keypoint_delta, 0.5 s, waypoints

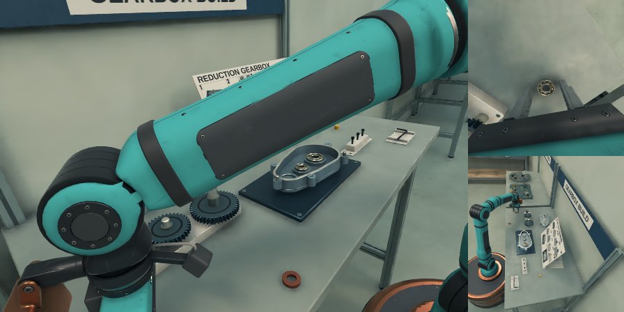R -142 362 223, 0 100 0, 26 0 -97, 54. Camera 382, -4 42 91, 100 8 0

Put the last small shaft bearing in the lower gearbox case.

R500502501510499460489499537
